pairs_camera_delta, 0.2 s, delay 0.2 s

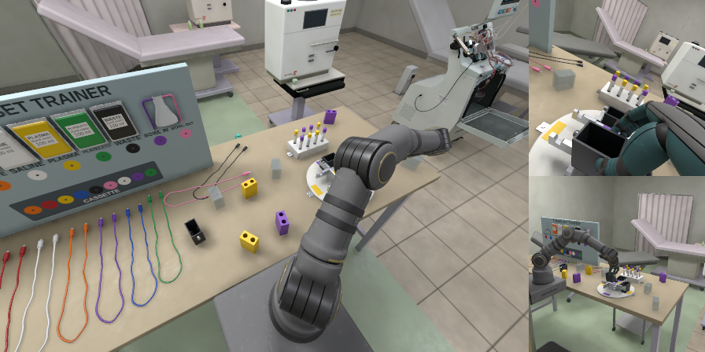R 333 -33 730, -34 71 62, -36 -71 61, 31, tips 13 18 104, 18 61 105, 3 61 105. Base. Camera 672, 0 -66 -76

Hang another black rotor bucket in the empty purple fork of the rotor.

position x=+18 y=+21 z=-3 rotation rx=-0.1 ry=-3.5 rz=-4.3 grip=-15 thumb thumb_x=+1 thumb_y=+16 thumb_z=-4 index index_x=+0 index_y=-10 index_z=-2 middle middle_x=+0 middle_y=-7 middle_z=-2 | base forward=+0 left=+0 turn_left=+0.0
